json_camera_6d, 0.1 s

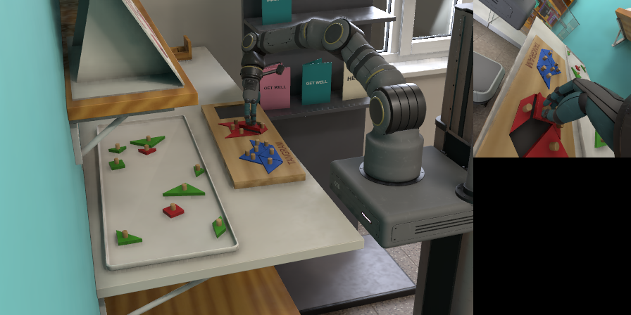R 43 -107 1762, 0 90 43, -21 42 -88, 6, tips 13 31 104, 20 48 105, 5 50 105. Base. Camera 736, -3 -90 -44
{"arm": {"position": [0.043, -0.107, 1.762], "rotation": [0.977, 0.094, -0.191, -0.213, 0.420, -0.882], "gripper": 0.006, "thumb": [0.013, 0.031, 0.104], "index": [0.020, 0.048, 0.105], "middle": [0.005, 0.050, 0.105]}, "base": [0.000, 0.000, 0.000]}

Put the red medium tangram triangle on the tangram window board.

{"arm": {"position": [0.044, -0.099, 1.767], "rotation": [0.977, 0.095, -0.190, -0.213, 0.420, -0.882], "gripper": 0.002, "thumb": [0.013, 0.033, 0.104], "index": [0.020, 0.046, 0.105], "middle": [0.005, 0.049, 0.104]}, "base": [0.000, 0.000, 0.000]}
